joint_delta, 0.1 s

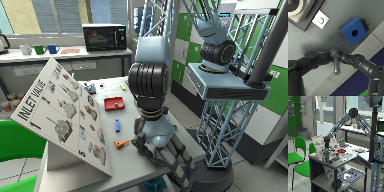R joints -28 41 33 107 -22 40 -76, 411 533 13, -11 6 -99, -85 51 12, 17, tips 0 -22 157, 30 112 167, 0 18 159, -30 112 167. Torso joints 492. Camera 445 834 427, 2 -86 -50, -100 -4 2

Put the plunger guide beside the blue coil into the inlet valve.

R505492507498505511497485t500504498i500493505m500493497r500492505
